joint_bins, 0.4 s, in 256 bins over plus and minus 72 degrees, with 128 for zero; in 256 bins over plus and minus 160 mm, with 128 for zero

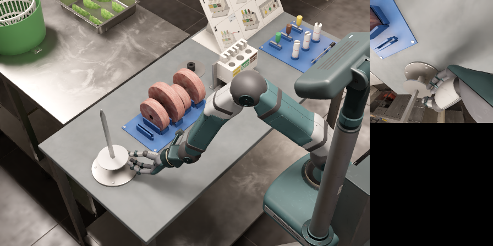R joints -38 41 116 -32 -169, 569 376 94, 85 52 3, -6 16 -99, 19, tips 15 30 124, 22 64 125, 4 64 125. Torso joints 680. Base. Camera -429 904 1535, 52 -40 -75, -65 -76 -4

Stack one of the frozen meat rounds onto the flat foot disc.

130 96 122 189 164 50 128 128 128 127 127 129 128 127 128 128 128 128 128
